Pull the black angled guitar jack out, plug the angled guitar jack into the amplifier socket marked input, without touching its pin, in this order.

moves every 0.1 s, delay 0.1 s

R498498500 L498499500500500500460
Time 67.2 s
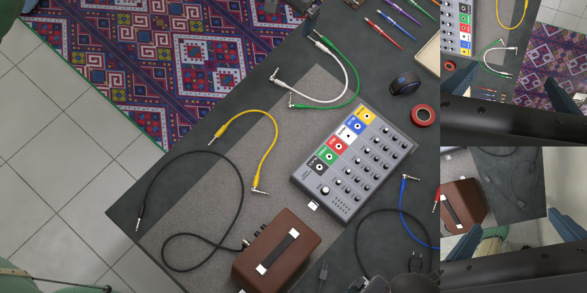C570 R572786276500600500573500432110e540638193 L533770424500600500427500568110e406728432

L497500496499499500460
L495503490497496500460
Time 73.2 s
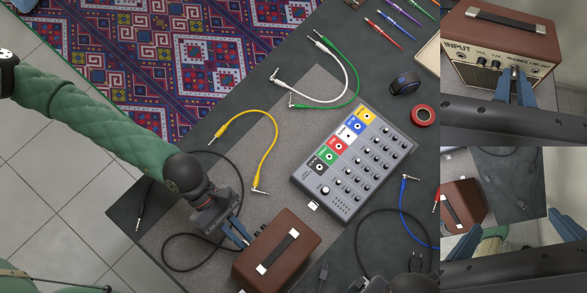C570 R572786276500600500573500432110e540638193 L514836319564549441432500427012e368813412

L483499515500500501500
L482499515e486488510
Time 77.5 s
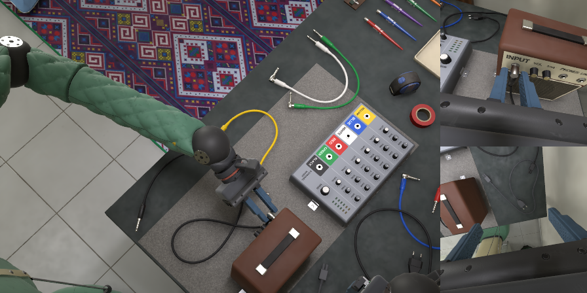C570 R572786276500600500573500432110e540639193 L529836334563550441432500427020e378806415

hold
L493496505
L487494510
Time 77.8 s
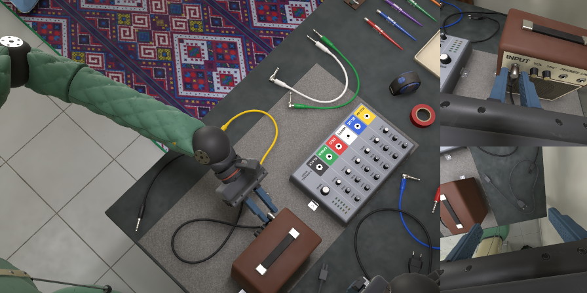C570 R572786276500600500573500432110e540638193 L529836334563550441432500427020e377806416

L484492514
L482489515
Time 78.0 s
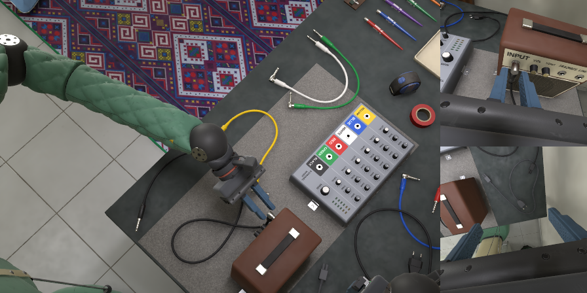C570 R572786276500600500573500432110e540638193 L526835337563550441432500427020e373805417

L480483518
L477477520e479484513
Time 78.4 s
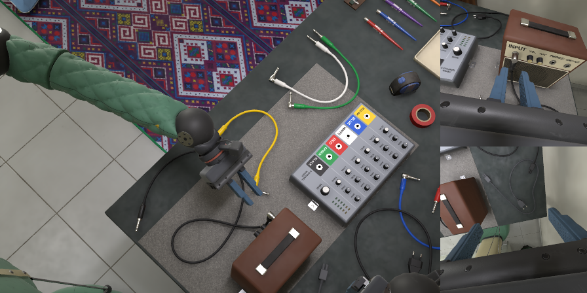C570 R572786276500600500573500432110e540639193 L518828345563550441432500427020e363798423

L481481515
L488486510
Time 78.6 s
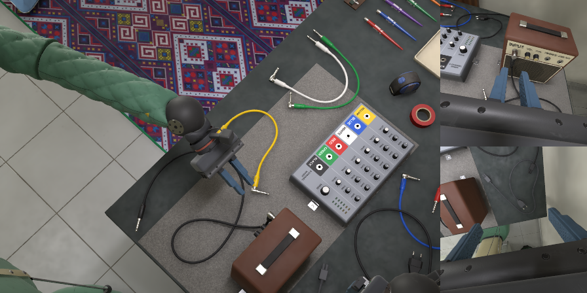C570 R572786276500600500573500432110e540639193 L514824348563550441432500427020e360796424

L494492505
hold
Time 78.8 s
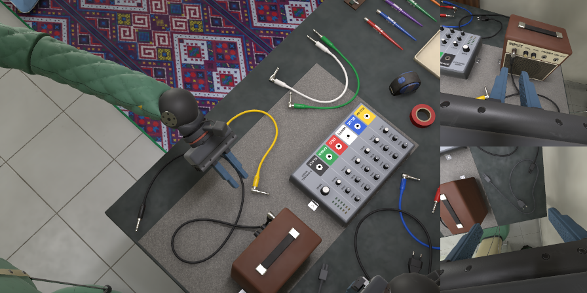C570 R571786276500600500573500432110e541639193 L511821351563550441432500427020e357794425

hold
L498499500
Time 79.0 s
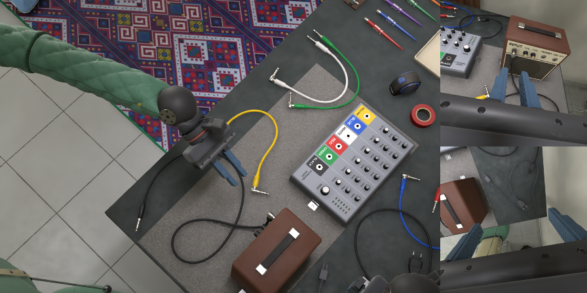C570 R572786276500600500573500432110e541639193 L511821351563550441432500427020e357794425

hold
hold
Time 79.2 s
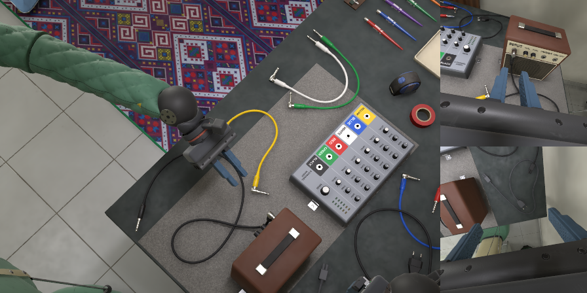C570 R572786276500600500573500432110e541639193 L511821351563550441432500427020e357794425

hold
hold
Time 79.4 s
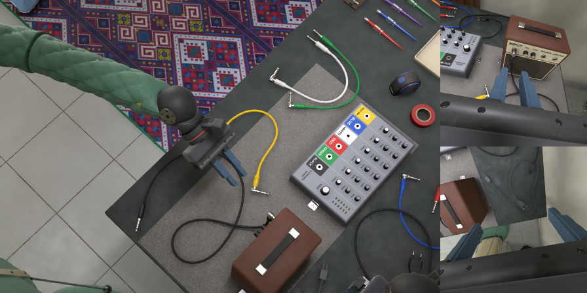C570 R571786276500600500573500432110e541639193 L511821351563550441432500427020e357794425

hold
hold
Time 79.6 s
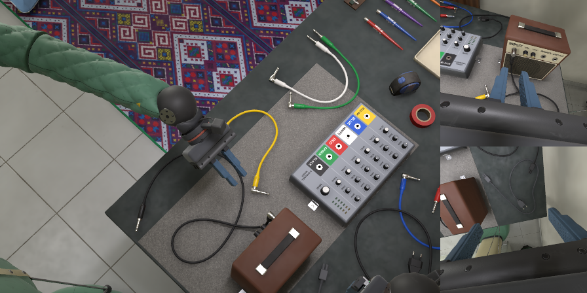C570 R572786276500600500573500432110e541639193 L511821351563550441432500427020e357794425

hold
hold
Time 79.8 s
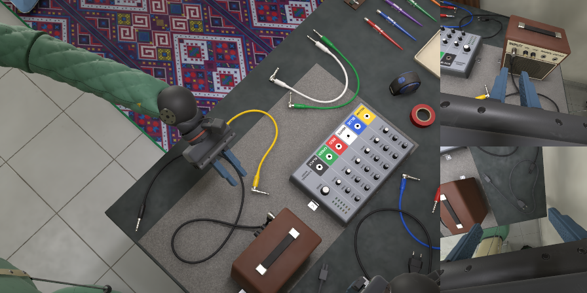C570 R572786276500600500573500432110e541639193 L511821351563550441432500427020e357794425

hold
hold
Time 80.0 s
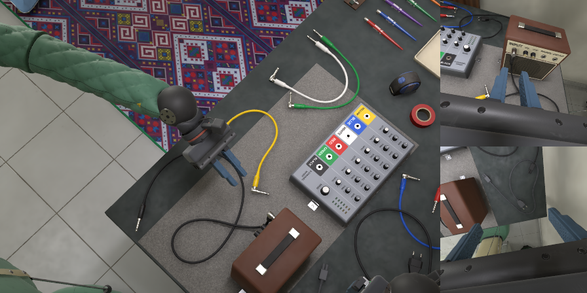C570 R572786276500600500573500432110e541639193 L511821351563550441432500427020e357794425

done
